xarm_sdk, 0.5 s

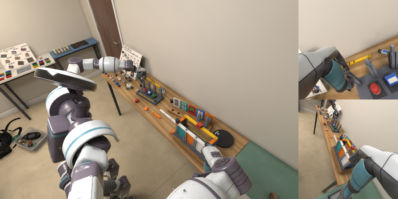R 430 -568 344, 0 0 -100, 71 70 0, 119, tips 21 -14 152, 30 130 154, 6 130 154. L 774 438 133, 3 0 -100, -98 -18 -3, 19, tips 21 -30 153, 23 -84 155, 9 -54 86. Camera 105 -689 1065, 39 62 -68, 78 -61 -11
right.set_servo_cartesian([430.3, -568.0, 343.8, 180.0, 0.2, 134.8])
right.set_gripper_position(850)
right.move_thumb(21.4, -13.7, 151.9)
right.move_index(29.9, 129.7, 153.6)
right.move_middle(5.8, 130.3, 154.5)
left.set_servo_cartesian([774.1, 438.3, 133.4, -178.2, -0.5, -79.9])
left.set_gripper_position(133)
left.move_thumb(21.4, -30.1, 153.4)
left.move_index(22.8, -84.2, 154.5)
left.move_middle(9.0, -54.2, 86.0)

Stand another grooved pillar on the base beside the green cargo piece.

right.set_servo_cartesian([430.4, -568.1, 343.8, 180.0, 0.2, 134.8])
right.move_thumb(21.2, -13.5, 151.9)
right.move_index(30.0, 129.5, 153.6)
right.move_middle(5.7, 130.2, 154.5)
left.set_servo_cartesian([774.7, 436.2, 154.9, -178.2, -0.5, -79.9])
left.move_thumb(21.5, -30.3, 152.9)
left.move_index(22.8, -85.4, 154.4)
left.move_middle(8.7, -55.2, 90.8)
